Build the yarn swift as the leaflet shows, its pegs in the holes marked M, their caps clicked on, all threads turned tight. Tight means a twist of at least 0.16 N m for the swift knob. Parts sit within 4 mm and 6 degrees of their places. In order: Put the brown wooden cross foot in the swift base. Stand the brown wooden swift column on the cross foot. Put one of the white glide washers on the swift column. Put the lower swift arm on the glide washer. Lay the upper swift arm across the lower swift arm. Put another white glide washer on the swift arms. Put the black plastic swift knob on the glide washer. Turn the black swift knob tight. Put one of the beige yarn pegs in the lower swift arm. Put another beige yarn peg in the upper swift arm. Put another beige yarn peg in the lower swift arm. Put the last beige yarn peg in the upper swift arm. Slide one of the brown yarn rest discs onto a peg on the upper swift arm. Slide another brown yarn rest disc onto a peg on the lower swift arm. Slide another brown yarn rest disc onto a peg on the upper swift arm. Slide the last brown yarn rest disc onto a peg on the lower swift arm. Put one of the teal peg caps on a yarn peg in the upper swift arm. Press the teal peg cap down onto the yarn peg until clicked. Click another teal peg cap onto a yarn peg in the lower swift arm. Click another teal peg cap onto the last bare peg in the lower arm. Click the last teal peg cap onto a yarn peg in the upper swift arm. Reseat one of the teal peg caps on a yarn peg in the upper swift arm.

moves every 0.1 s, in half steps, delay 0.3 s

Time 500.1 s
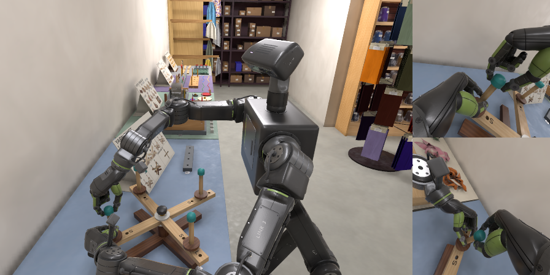C525 R425637410500600500417500445010t516530624i515565625m507544564r490541557l478541552e470586497 L425655408514543589599499485001t515465624i516443625m507456565r491459557l479460552e516632345

R503492501
Rr500501499 Lr500498499l500499499
hold
hold
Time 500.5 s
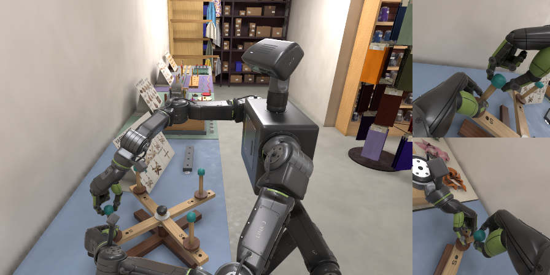C525 R425637410500600500417500445010t516530624i515565625m507545563r490542556l478542551e470586497 L425654408514543589599499485001t516465624i516443625m507455563r490459557l479459551e516632345

hold
R501492504 L501502502
L501504502
hold
R503492501
L504506499
hold
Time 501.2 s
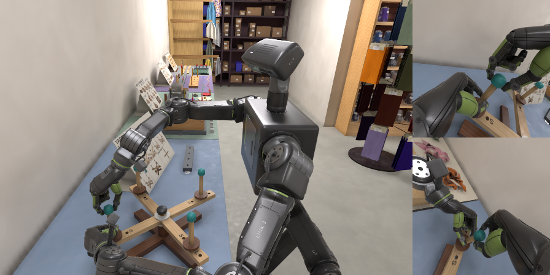C525 R425636410500600500417500445010t516530624i515565625m507545563r490543556l478542551e470585497 L425654408514543589599500485001t516466624i516443625m507455563r490457556l478458551e516632345

R503490503 L503506501498500501500
hold
hold
hold
R503490501t502532486
